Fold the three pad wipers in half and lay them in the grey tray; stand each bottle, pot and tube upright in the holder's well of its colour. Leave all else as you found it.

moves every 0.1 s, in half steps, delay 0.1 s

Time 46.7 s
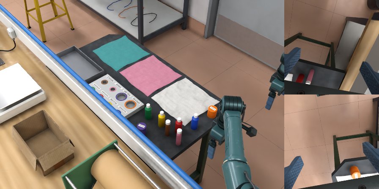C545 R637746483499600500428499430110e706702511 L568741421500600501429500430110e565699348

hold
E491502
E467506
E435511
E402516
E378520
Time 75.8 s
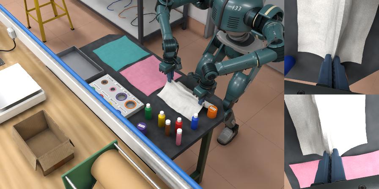C545 R536786561506600493424500435002e529722639 L571786519494600507577500564002e645714528

R500456500 L500456500
R498456499 L500456500
R498456499 L500456497
R500456500 L500458500
R500456500 L500458500
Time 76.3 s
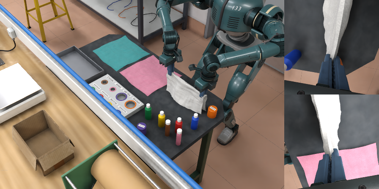C545 R536774561506600493424500435002e530716640 L571774519494600507577500564002e646709529

R500460500 L498460499
R500466500 L498466499500498497500
R500476500 L500474500
R500482500 L500484500500500500500
R500490500 L500492500
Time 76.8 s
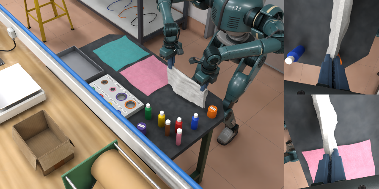C545 R536764561506600493424500435002e531711640 L571764519495600507576499565002e646705530

hold
hold
hold
L501500498
hold
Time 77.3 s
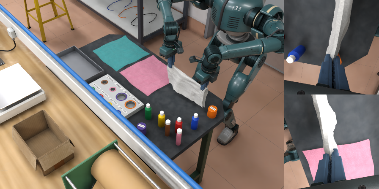C545 R536763561506600493424500435002e531711640 L571763519495600507576499565002e646705530

hold
L500500500
hold
hold
hold
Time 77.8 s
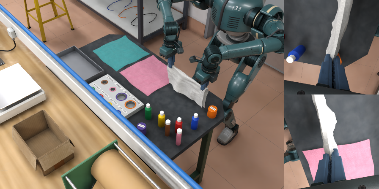C545 R536763561506600493424500435002e531711640 L571763519495600507576499565002e646705530

hold
hold
hold
hold
hold
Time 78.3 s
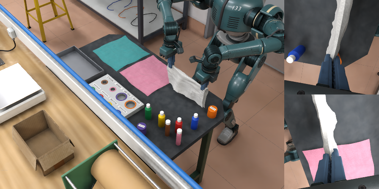C545 R536763561506600493424500435002e531711640 L571763519495600507576499565002e646705530

hold
hold
hold
hold
B500498500
B501496500
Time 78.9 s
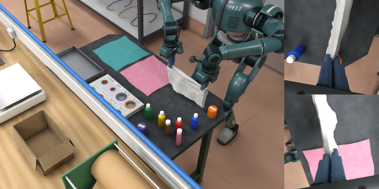C545 R536763561506600493424500435002e531711640 L571763519495600507576499565002e646705530

B502492500
B503489500
B504485500
B505483500
B506480500
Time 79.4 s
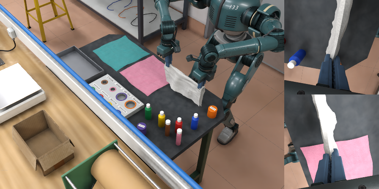C545 R532763564506600493424500435002e527711642 L567763522495600507576499565002e642705533

B506477499
B506474499
B507472500
B508470500
B509468500
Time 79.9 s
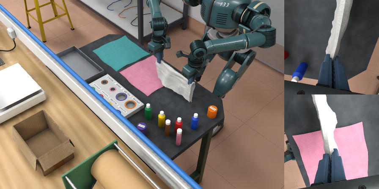C545 R519763572506600493424500435002e513711652 L554763531495600507576499565002e628705543

B509466499
B509464499
B510463500
B510462500
B510461499
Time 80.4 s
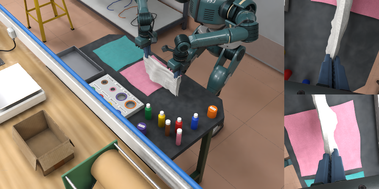C545 R503763584506600493424500436002e496711664 L538763542495600507576499564002e611705554

B510461499
B511461500
B511461500
B510461500
B510461499
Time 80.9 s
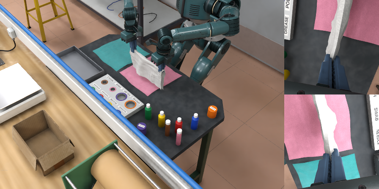C545 R486763595506600493423500436002e482711674 L521763553495600507577499564002e597705564

B510462499
B510464499
B509466500
B509467500
B508468500
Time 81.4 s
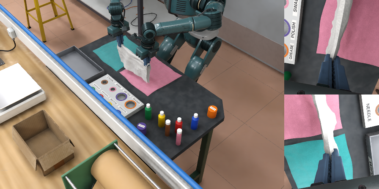C545 R469763607506600493423501436002e465711686 L504763566495600507577499564002e579705576

B508470500
B507473500
B507476499
B506478499
B505481500
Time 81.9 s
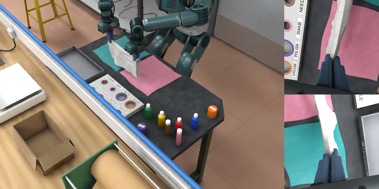C545 R455763617506600493423500436002e451711695 L490763575495600507577499564002e566705585

B504484500
B503487500
B502490500
B502494500
B501497500
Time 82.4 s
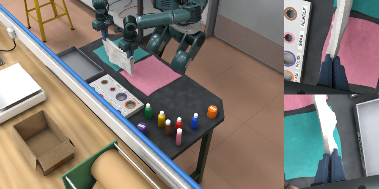C545 R448763622506600493423501436002e445711701 L483763580495600507577499564002e559705590

hold
hold
hold
hold
hold
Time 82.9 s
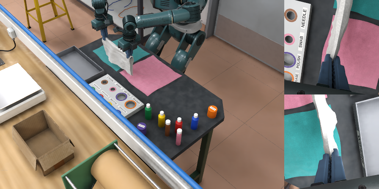C545 R448763622506600493423500436002e444711701 L483763580495600507577499564002e558705591

hold
hold
hold
hold
hold
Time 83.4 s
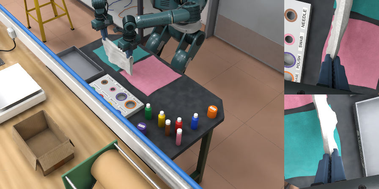C545 R448763622506600493423500436002e444711701 L483763580495600507577499564002e558705591

hold
hold
hold
hold
R490500502499500502500 L490500502499500502500
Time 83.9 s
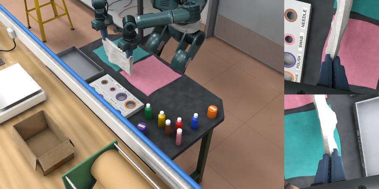C545 R448763622506600493423500436002e444711701 L483763580495600507577499564002e558705591

R481500504496500505500 L481500504496500505500
R468498507495500506500 L468498507494500508500
R459498508492500509500 L461498509492500509500
R449498507491500511500 L450498510491500511500
R443498509490500512500 L443498509490500512500
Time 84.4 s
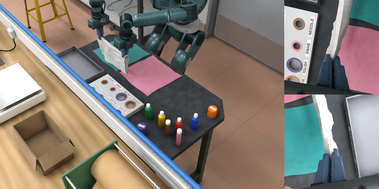C545 R440763623500599489423493436002e441710704 L475763582489599502577507564002e555704592

R441498508488500514500 L441498508488500514500
R440498506488500514500 L442498506488500514500
R441498505490500512500 L441498505488500514500
R441498502488500514500 L439500504490500515500
R442498501490500515500 L441500502490500515500
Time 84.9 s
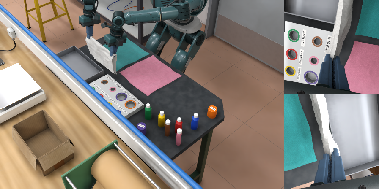C545 R424762625489597479425478438002e437710711 L459762584478597492575522562002e546704595

R442498501490500515500 L443498502488500514500
R442498498490500512500 L443498499488500514500
R442500498490500512500 L442498498488500514500
R443500496488500514500 L442498498488500514500
R443498496488498514500 L443498496488500514500
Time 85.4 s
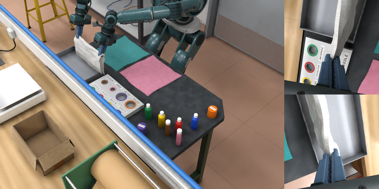C545 R408762625477592470429463440002e434711715 L443762583466592483571537559002e537706599

R441498495488500514500 L443498496488500514500e465504523
R441500492488500514500 L441500492488500514500e464508524
R438500490487500515500 L437500491489500517500e461514525
R435502487487500515500 L435502490489500517500
R435504487488500514500 L435504487487500515500
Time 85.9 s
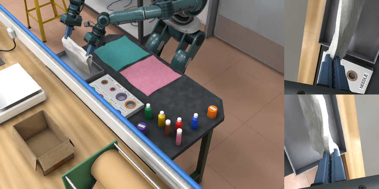C545 R392762623466585460435447445002e433714717 L427762581454585473565552555002e527709605

R436504485487500515500 L435506487487500515500
R443508483487500515500 L442508485487500515500
R452510483487500515500 L452510486487500515500
R463516482490500512500 L462516483490500512500
R473522482492500509500 L472522484492500509500
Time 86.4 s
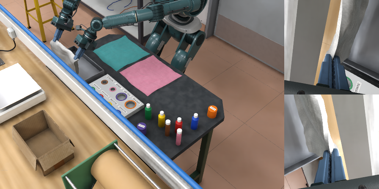C545 R377764619455575451443434452002e433720715 L412764578444575464558566548002e516717613

R482534484495500506500 L480532486495500506500
R486538488496500505500 L486538488496500505500
R492536494497500503500 L491534492497500503500
R495524496 L495524496
R498512499 L498512499499500502500
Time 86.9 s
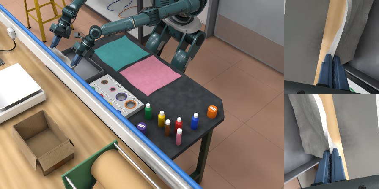C545 R373773616452571448446430454002e435727710 L408773574441571461555570546002e511726618

hold
hold
hold
hold
hold
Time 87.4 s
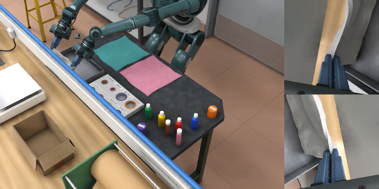C545 R373774616452571448446430454002e435727710 L408774574441571461554571545002e511727618

hold
hold
hold
hold
hold
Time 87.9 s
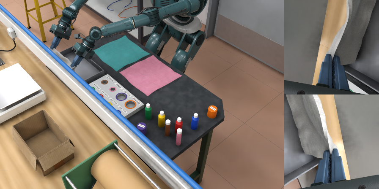C545 R373774616452571448446430454002e435727710 L408774574441571461554571545002e511727618

hold
hold
hold
hold
hold
